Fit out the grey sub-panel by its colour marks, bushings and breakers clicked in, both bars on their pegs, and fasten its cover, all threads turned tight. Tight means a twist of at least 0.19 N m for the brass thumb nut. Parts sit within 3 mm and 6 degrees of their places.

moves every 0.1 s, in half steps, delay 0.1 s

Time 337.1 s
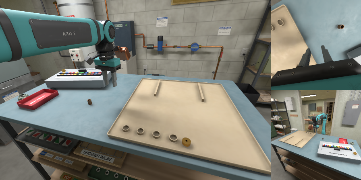C529 R468565381499600500409499542037

R599508406500454498500
R601512406500454498500
R601514408500454498500
R601516408500454498500
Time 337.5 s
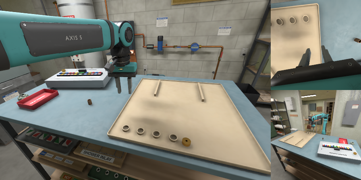C529 R486567364499600500401499515037

R599518408500454498500
R599520408498454498500
R599520408498454498500
R601520408498454498500
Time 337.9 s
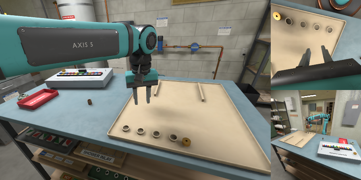C529 R504571348500600500401500486037

R601522408500456500500
R599522408500460500500
R599522410498466498500
R593520414498472498500
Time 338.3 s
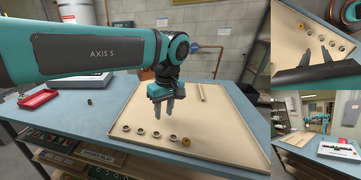C529 R522575332499600501408499460037

R586518421498478498500
R567514438498484498500
R547508458498490498500
R522502480
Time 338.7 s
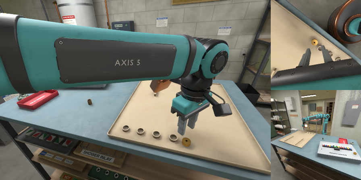C529 R536579319499600500415500448037

R509500491
hold
hold
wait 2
R498498502
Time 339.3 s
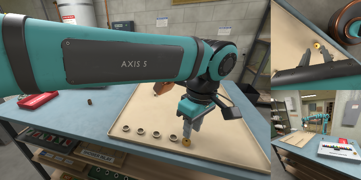C529 R538579317500600500415500447037

R496498502
R496498502
hold
hold
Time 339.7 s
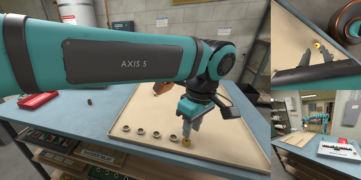C529 R538579318500600500415500447037

R498498500
hold
R496500500
R494514502
R492532505
R492548505
R494556502
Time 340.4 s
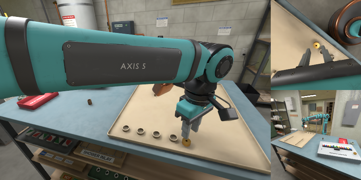C529 R538581318500600500415500447037

R498548500
R498538498
hold
R498508498
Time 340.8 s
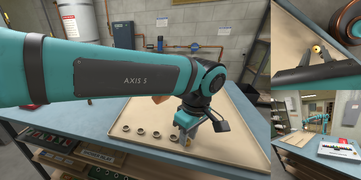C529 R537591319500600499415500447037

hold
R498498500500498500463
hold
hold
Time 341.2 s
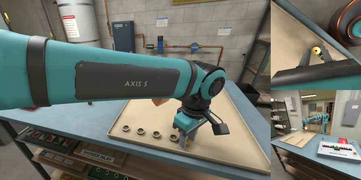C529 R537592319500600500415500447028

hold
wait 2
R498476498
R498452500
R496416502502498500500
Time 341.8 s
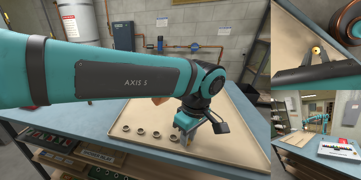C529 R537590319500600499416500447027

R491392511500494500500
R476386532500484500500
R460398557500472500500
R447428585500462500500
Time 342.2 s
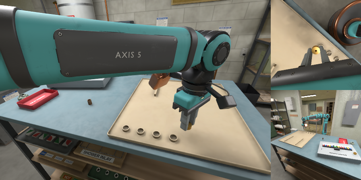C529 R535572322500600500419500442027

R438456601500458500500
R431480610500456500500
R429494612502454502500
R427498612502454502500
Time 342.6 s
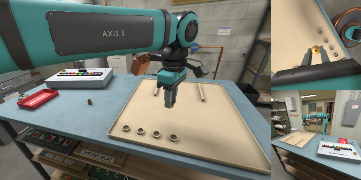C529 R524565339501600499436500423027

R429500612502454502500
R429500614500456500500
R429500614500456502500
R429500612500454502500
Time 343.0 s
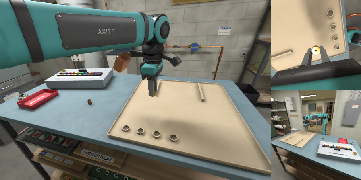C529 R512565359501600499460499408027

R429500612502454502500
R429500612502454500500
R427500612502456500500
R427500612502454502500
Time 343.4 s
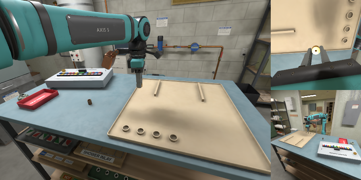C529 R499565379501600499487499401027

R429500612500454502500
R429500614500454502500
R429500614500456502500
R429500614502456502500
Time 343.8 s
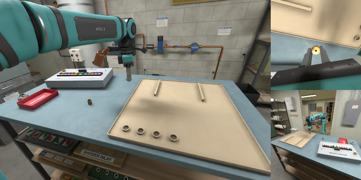C529 R486565400500600499515499401027

R429500612502454500500
R431500610502454500500
R431500610500454500500
R431498610500456502500
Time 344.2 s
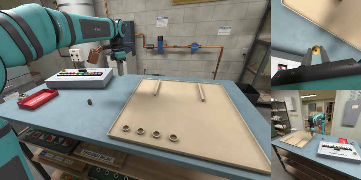C529 R474565420501600500542499409027

R431498612500456502500
R431498612502456502500
R431498610502456500500
R430498608502454500500
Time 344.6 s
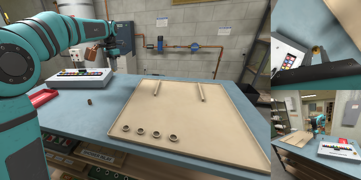C529 R461565440500600499566500424027

R430498608502454500500
R431502610500456502500
R432506608500456502500
R438516599500456500500
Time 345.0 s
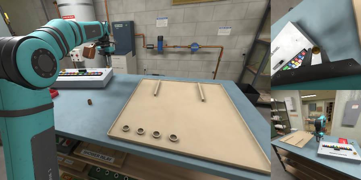C529 R449565460500600499584500446027

R445524587502458500500
R461528559502466500500
R479526534502474500500
R493516511
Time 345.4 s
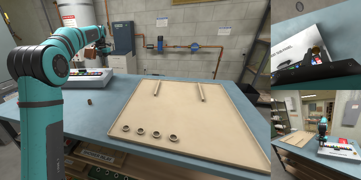C529 R439570475500600499595500468027

hold
hold
hold
R500498498
hold
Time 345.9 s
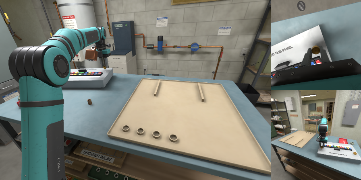C529 R439572476500600500596500472027

R502498496
hold
hold
hold
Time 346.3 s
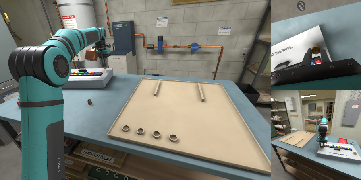C529 R439572476500600500596500472027

hold
R500504496
R500514498
R500520498
R500520498
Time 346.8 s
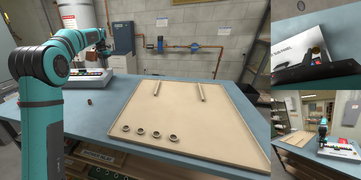C529 R439574476500600500596500472027

R500512498
hold
hold
R502502498500546502500
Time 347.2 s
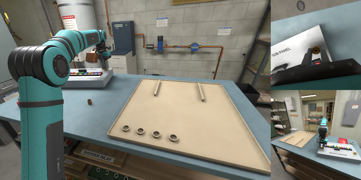C529 R439576476501600500596499472027

R502502496500592502500
R502502496500628502500
R502502496500634502500
R502502496502634502500
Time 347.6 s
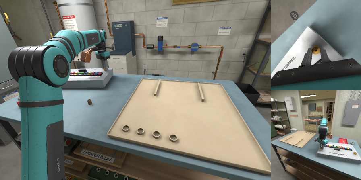C529 R439576475500600499567499426027

R502502496502634500500
R502502496502636500500
R500502496502636500500
R500502496502636500500
